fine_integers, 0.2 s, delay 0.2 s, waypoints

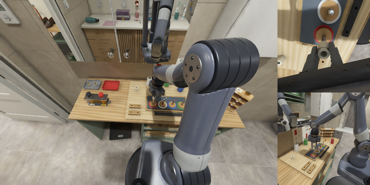R 433 156 126, 0 1 -100, -77 -64 0, 25. Base. Camera 13 171 718, 58 14 -80, 23 -97 0
43303,15589,12557,-28419,13305,72,2533,0,0,0

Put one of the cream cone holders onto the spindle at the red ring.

43371,15556,11789,-28453,13168,-18,1906,-5,10,3
